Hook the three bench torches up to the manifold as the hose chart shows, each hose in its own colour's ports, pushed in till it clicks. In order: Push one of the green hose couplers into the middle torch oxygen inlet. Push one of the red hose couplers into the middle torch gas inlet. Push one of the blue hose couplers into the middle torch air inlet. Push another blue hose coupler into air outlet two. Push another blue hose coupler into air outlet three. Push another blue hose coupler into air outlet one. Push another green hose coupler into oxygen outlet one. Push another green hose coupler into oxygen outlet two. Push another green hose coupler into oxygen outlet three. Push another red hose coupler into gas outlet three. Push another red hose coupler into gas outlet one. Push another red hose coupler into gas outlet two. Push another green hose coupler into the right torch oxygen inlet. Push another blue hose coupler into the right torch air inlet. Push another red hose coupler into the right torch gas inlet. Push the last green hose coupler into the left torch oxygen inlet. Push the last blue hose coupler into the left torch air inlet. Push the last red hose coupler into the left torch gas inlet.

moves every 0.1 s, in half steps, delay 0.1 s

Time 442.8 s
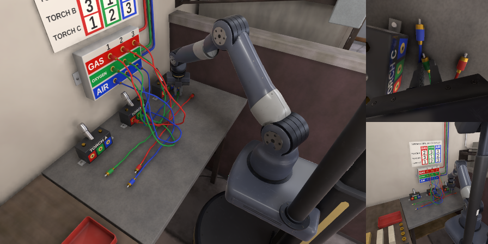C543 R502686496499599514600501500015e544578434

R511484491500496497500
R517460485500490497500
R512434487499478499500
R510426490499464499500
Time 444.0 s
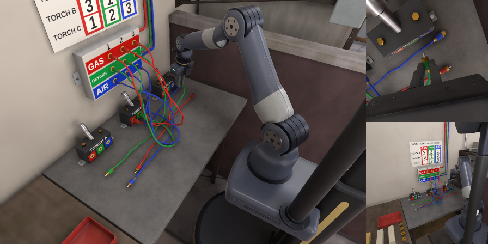C543 R503671495489599510567500575015e551569429

R475548501500476500500
R477536501500488500500
R487520499
R496506499
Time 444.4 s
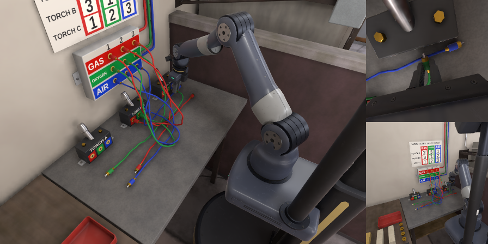C543 R498681495487599508551500586015e546576434

hold
hold
hold
R497494503
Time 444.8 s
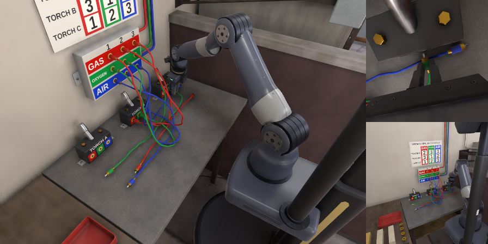C543 R497682495486599508550500586015e546577434

R492490506501500501500
R490492507
R492496506
R487500507
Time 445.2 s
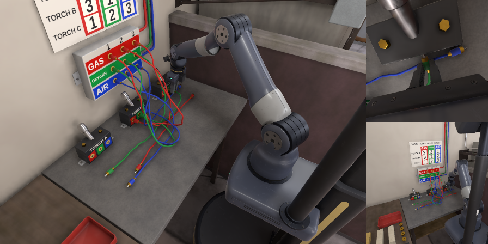C543 R495681496486599508550500586015e545578434

R485498510
R483498512
R480498512
R480498512
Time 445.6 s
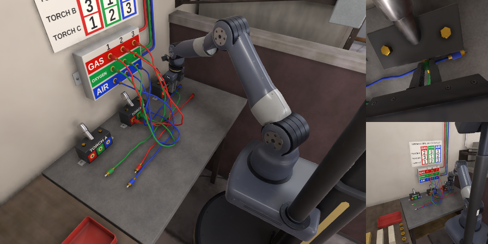C543 R494681497488599507550500586015e544580435

hold
R493498504
R499498501
R503498500
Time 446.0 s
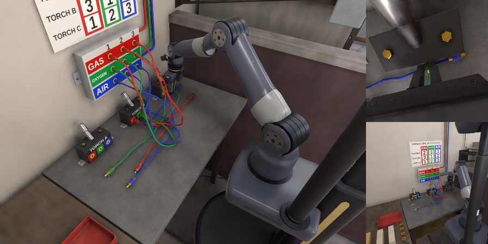C543 R493681498487599507551500586015e544580435

R506498497
R506498497
hold
hold
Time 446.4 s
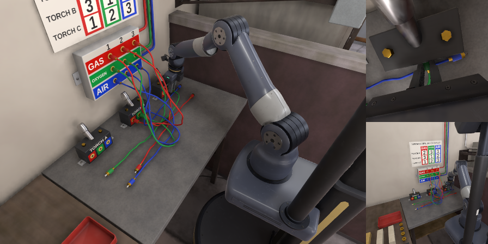C543 R493681498486599508550500586015e544579435

R501498499500500500500
hold
hold
hold
R501498499
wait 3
R501498499500500500514
hold
